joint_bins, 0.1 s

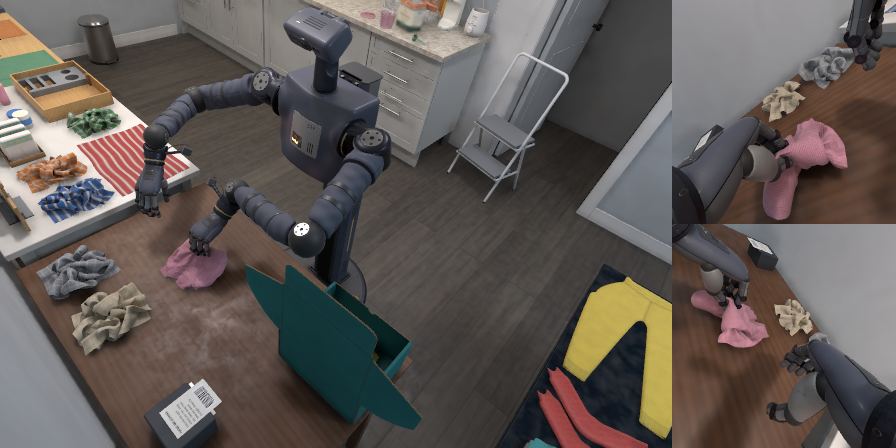R joints 40 59 -44 111 68 -61 5, 516 -236 118, -3 5 -100, 81 59 1, 57, tips 15 11 124, 21 83 125, 4 83 125, -12 83 121, -28 85 109. L joints 73 15 -100 107 23 -88 102, 506 -36 78, 17 -3 -98, -98 -3 -17, 0, tips 15 -44 123, 22 -57 126, 4 -54 124, -11 -45 119, -28 -51 110. Torso joints 703. Base. Camera 877 757 1057, -56 -43 -71, -69 72 11

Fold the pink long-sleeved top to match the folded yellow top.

128 128 128 128 128 128 128 150 128 128 128 128 128 128 128 128 128 128 128 128 128 128 128 128 128 129 128 129 127 128 0 128 128 128 128 128 128 128 128 128 128 128 128 128 128 128 128 128 128 128
